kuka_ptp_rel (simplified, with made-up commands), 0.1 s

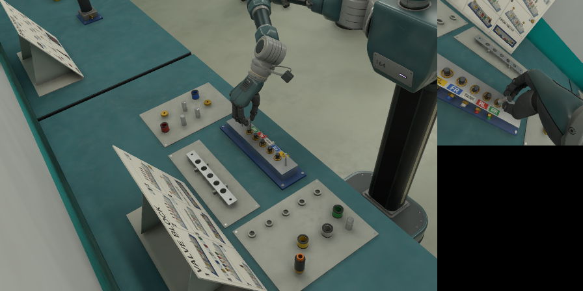R joints 95 72 -104 134 -131 67 -109, 454 -203 896, -1 0 -100, 100 0 -1, 10, tips 15 32 125, 24 58 126, 6 57 126, -10 42 59, -22 41 53. Torso joints 633. Base. Camera 957 577 1733, -31 -63 -71, -84 54 -11

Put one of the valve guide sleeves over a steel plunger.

PTP_REL {A1 -0.43, A2 -0.12, A3 -0.19, A4 -0.21, A5 -0.56, A6 -0.32, A7 0.21}
GRIP(0.0)
